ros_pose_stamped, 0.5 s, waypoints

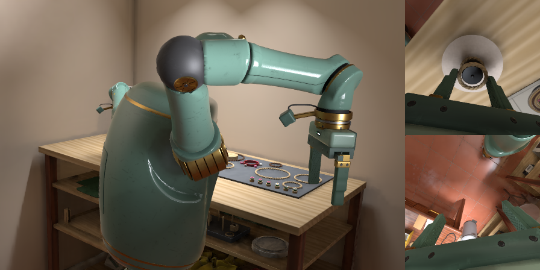R 324 -422 278, 0 0 -100, 0 100 0, 110. L -119 770 78, 0 0 -100, 15 99 0, 56. Base. Camera -35 -1240 565, 14 97 -22, 99 -13 5
right_pose: {position: {x: 0.3236, y: -0.4221, z: 0.2780}, orientation: {x: -0.001, y: -1.000, z: -0.001, w: 0.000}}
right_gripper: {position: 0.1100}
left_pose: {position: {x: -0.1195, y: 0.7700, z: 0.0779}, orientation: {x: -0.075, y: -0.997, z: 0.000, w: 0.002}}
left_gripper: {position: 0.0565}
base: {forward: 0.0000, left: 0.0000, turn_left: 0.000}

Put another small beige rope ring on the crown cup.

right_pose: {position: {x: 0.3244, y: -0.4222, z: 0.2785}, orientation: {x: 0.000, y: -1.000, z: 0.000, w: 0.000}}
left_pose: {position: {x: -0.1195, y: 0.7700, z: 0.0479}, orientation: {x: -0.074, y: -0.997, z: 0.000, w: 0.001}}
left_gripper: {position: 0.0465}
base: {forward: 0.0002, left: -0.0003, turn_left: 0.000}
